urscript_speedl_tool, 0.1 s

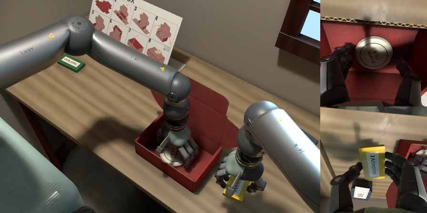R 207 851 411, 3 100 4, -87 0 48, 50, tips 0 -34 145, 23 33 147, 0 33 147, -23 33 147. L 40 954 580, 1 100 1, -78 0 62, 105, tips 0 61 146, 23 -61 147, 0 -61 147, -23 -61 147. Base. Camera 990, -1 78 63, 100 1 0

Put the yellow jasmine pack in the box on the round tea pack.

speedl(in_tool([-0.039, 0.100, 0.049, 0.01, 0.01, 0.39]), a=5) # right
rq_move(184) # right
set_thumb([0.000, 0.000, 0.000]) # right
set_index([0.000, 0.000, 0.000]) # right
set_middle([0.000, 0.000, 0.000]) # right
set_ring([0.000, 0.000, 0.000]) # right
speedl(in_tool([-0.002, 0.008, -0.263, -0.03, -0.28, 0.01]), a=5) # left
rq_move(0) # left
set_thumb([0.000, 0.027, -0.010]) # left
set_index([0.000, -0.019, 0.001]) # left
set_middle([0.000, -0.046, -0.009]) # left
set_ring([0.000, -0.019, 0.001]) # left
set_base([0.000, 0.000, 0.00])
